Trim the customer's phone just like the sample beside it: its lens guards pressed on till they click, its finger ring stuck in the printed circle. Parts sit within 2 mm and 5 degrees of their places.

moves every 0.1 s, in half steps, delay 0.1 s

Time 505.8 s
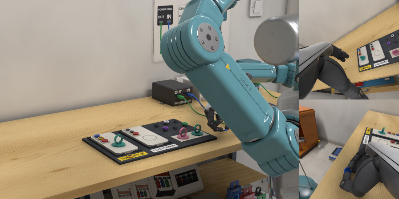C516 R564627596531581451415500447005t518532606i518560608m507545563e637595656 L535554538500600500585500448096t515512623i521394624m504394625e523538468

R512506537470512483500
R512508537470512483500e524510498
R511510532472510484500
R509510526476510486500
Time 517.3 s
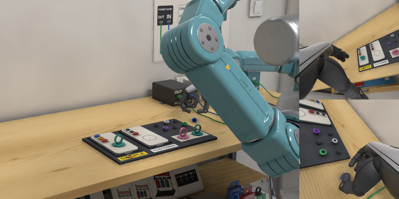C516 R544626634496599485404500526008t517531606i518564608m506543574e639585656 L535554538500600500585500448096t515512623i521394624m504394625e523538468

R500496497521500493500i500495500
R499498498510500497500t500501500i500495500
Rt500503500i501496500
Rt500503500
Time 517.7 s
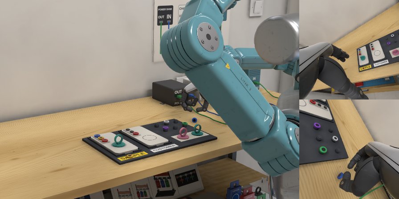C516 R544624634500600500404500526003t518533606i518559608m506543574e635582655 L535554538500600500586500448096t515512623i521394624m504394625e523538468

Rt500503500i500498500
Rt500503500
Rt500499500
R500504497t500501499i501497498m500500499
R500512487t500502500i500499500m500501500
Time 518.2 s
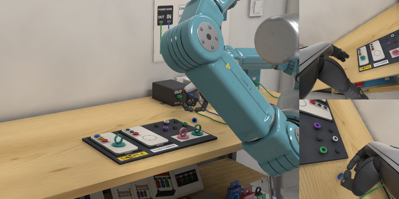C516 R544624634500600500404500526000t518536606i519556608m506543574e635583655 L535554538500600500585500448096t515512623i521394624m504394625e523538468

R500522482t500501499i500498499m500501500
R500526484t500503499i500497499m500500498
R501526494t500501500i500501500m500500501
R501520502t500501501m500500501
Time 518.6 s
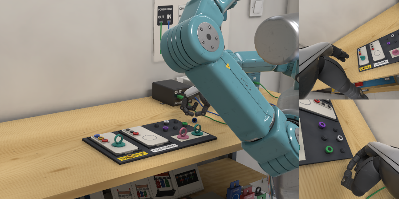C516 R544628631500600500404500526000t518538605i519554607m506544573e634584655 L535554538500600500585500448096t515512623i521394624m504394625e523538468

R502514506
R502508509
R502504509
R502500509
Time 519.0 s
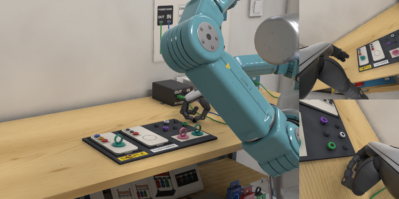C516 R544632632500600500404500526000t518539606i519556608m506544574e635585656 L535554538500600500585500448096t515512623i521394624m504394625e523538468

R502500512
R503500513
R505496512500496500500t499495500i499505500
R503488510500490500500t499490501i498510500
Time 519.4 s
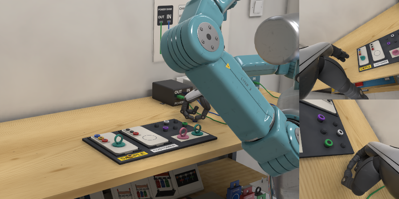C516 R544632634500600500404500526000t518539606i519556608m506544574e636586656 L535554538500600500585500448096t515512623i521394624m504394625e523538468

R500482510500482500500t500489501i499510500
R500482510500472500500t500493501
R499486508500466500500t500497499
R499490506500466500500t500499499
